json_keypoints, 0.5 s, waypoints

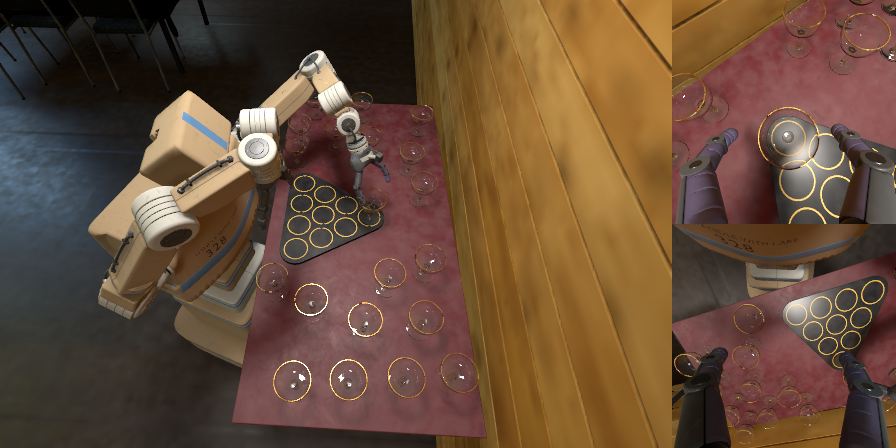R 281 42 335, 0 0 -100, 0 100 0, 126, tips 0 -74 146, 0 74 147. L 466 307 163, 49 -19 -85, -35 -94 0, 109, tips 0 63 146, 0 -62 147. Base. Camera 603 -379 1009, -20 51 -84, 93 37 0
{"right": {"points": [281.4, 41.8, 454.7, 281.2, -31.4, 334.9, 281.2, 114.7, 334.6], "thumb": [0.0, -74.4, 146.1], "index": [0.0, 73.6, 146.7]}, "left": {"points": [407.6, 329.6, 265.6, 443.5, 246.8, 163.5, 489.2, 367.7, 163.3], "thumb": [0.0, 63.4, 146.1], "index": [0.0, -62.4, 146.6]}, "base": [0.0, 0.0, 0.000]}

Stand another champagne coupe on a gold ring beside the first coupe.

{"right": {"points": [281.1, 42.1, 503.5, 281.5, -31.1, 383.6, 281.3, 115.0, 383.4]}, "left": {"points": [408.2, 328.8, 313.2, 444.1, 245.8, 211.1, 490.0, 366.9, 211.0], "thumb": [0.0, 64.1, 146.1], "index": [0.0, -62.8, 146.5]}}
